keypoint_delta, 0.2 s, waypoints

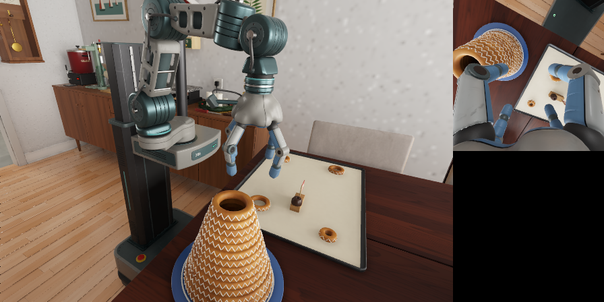R 70 242 483, 0 100 0, 75 0 67, 108, tips 0 -64 158, 63 0 157, 0 63 158, -63 0 158. Base. Camera 478, 2 41 91, 100 -4 0

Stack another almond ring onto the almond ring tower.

R547578617496501496503500503t500499500i500500500m500500500r500500500 B500500500
